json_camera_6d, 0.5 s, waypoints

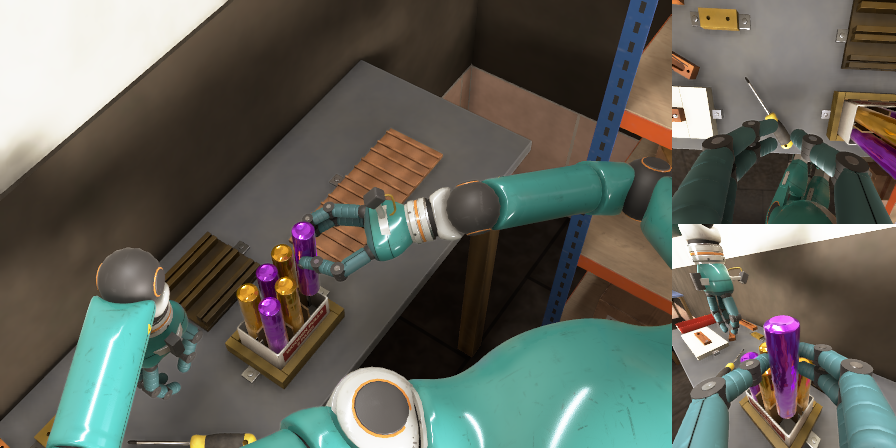R -39 34 1191, -95 24 20, -8 -81 58, 26, tips 0 -22 145, 12 21 147, -12 21 146. L -216 199 1145, 6 59 81, 60 -67 44, 13, tips 0 16 146, 12 -15 146, -12 -14 147. Base. Camera 1190, -6 -58 -81
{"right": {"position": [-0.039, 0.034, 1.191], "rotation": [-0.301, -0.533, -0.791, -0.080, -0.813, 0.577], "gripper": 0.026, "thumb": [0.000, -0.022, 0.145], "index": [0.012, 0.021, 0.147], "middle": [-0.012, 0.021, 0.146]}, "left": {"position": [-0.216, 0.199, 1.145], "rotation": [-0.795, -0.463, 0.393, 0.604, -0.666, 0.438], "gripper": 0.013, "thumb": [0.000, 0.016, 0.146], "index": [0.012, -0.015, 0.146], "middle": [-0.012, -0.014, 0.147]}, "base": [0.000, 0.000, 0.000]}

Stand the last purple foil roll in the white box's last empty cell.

{"right": {"position": [-0.039, 0.072, 1.244], "rotation": [-0.303, -0.534, -0.789, -0.080, -0.811, 0.579], "gripper": 0.011, "thumb": [0.000, -0.005, 0.139], "index": [0.012, 0.007, 0.143], "middle": [-0.012, 0.008, 0.142]}, "left": {"position": [-0.216, 0.200, 1.146], "rotation": [-0.794, -0.463, 0.393, 0.604, -0.666, 0.438], "gripper": 0.014, "thumb": [0.000, 0.017, 0.146], "index": [0.012, -0.015, 0.146], "middle": [-0.012, -0.015, 0.146]}, "base": [0.000, 0.000, 0.000]}
